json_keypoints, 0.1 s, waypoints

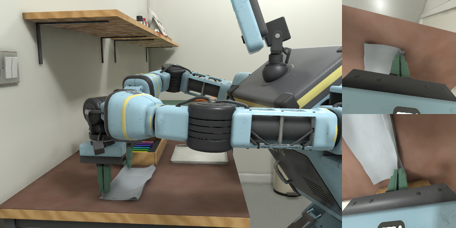R 564 -196 826, 1 0 -100, 94 -33 1, 2. L 637 -2 825, 1 -1 -100, 94 -34 1, 2. Base. Camera 627 831 1152, -20 -97 -16, -98 20 -2
{"right": {"points": [562.8, -195.4, 946.0, 553.1, -192.2, 825.9, 574.1, -199.5, 826.1]}, "left": {"points": [636.2, -0.9, 944.9, 647.3, -5.3, 824.9, 626.7, 2.0, 824.8]}, "base": [0.0, 0.0, 0.000]}

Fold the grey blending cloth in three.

{"right": {"points": [562.3, -195.3, 946.8, 533.6, -185.5, 826.6, 592.4, -206.0, 827.0]}, "left": {"points": [635.8, -1.7, 945.7, 665.6, -12.5, 825.9, 607.6, 9.1, 825.5]}, "base": [0.3, 0.0, 0.000]}
